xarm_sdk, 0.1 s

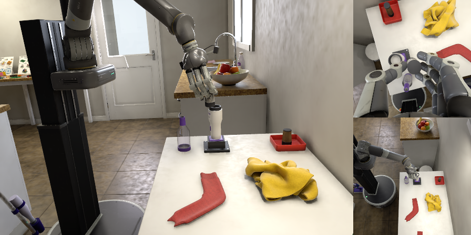R 661 -127 267, 36 -7 -93, -18 -98 0, 30, tips 0 -24 175, 30 20 176, 0 29 179, -30 20 176. Camera 750 -1204 496, -20 94 -29, 98 18 -7
arm.set_servo_cartesian([661.2, -126.7, 267.1, 179.9, -21.3, -10.4])
arm.set_gripper_position(166)
arm.move_thumb(0.0, -24.2, 174.6)
arm.move_index(30.3, 20.1, 176.4)
arm.move_middle(0.0, 28.8, 178.9)
arm.move_ring(-30.3, 19.5, 176.5)

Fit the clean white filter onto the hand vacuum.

arm.set_servo_cartesian([672.1, -82.8, 276.5, 179.9, -21.0, -7.2])
arm.set_gripper_position(83)
arm.move_thumb(0.0, -17.1, 172.5)
arm.move_index(30.3, 20.4, 176.0)
arm.move_middle(0.0, 16.2, 175.7)
arm.move_ring(-30.3, 19.2, 176.2)
